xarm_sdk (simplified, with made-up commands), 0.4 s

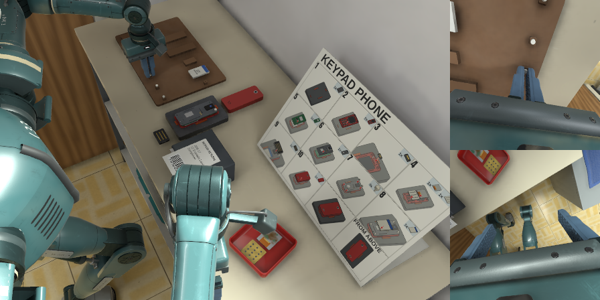R 374 -182 220, 0 0 -100, 0 -100 0, 110. L 325 486 32, 0 0 -100, -96 -29 0, 5. Base. Camera 348 -430 841, 13 58 -80, 98 -21 0
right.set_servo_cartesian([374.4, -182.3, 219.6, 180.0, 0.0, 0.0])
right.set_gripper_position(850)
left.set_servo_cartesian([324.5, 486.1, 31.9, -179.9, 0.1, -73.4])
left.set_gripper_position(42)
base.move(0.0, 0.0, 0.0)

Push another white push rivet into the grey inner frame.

left.set_servo_cartesian([323.4, 486.2, 47.2, -179.9, 0.1, -73.4])
left.set_gripper_position(4)
